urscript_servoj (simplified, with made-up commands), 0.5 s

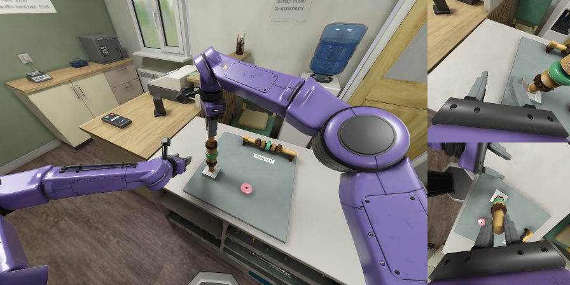R joints 124 -3 68 52 93 115 -97, 545 41 282, 0 0 -100, 94 34 0, 25. L joints 105 61 65 132 12 68 65, 538 164 127, 81 -14 -58, -17 -98 0, 47. Torso joints 745. Base. Camera 133 5 606, 73 5 -68, 6 -100 0
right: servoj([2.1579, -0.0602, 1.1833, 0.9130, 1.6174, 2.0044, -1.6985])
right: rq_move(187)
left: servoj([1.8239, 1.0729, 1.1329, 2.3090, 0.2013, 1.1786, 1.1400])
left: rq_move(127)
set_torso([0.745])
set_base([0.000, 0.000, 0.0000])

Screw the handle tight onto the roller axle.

right: servoj([2.1570, -0.0571, 1.1842, 0.9151, 1.6205, 2.0032, -0.4680])
right: rq_move(255)
set_base([0.000, 0.000, 0.0004])
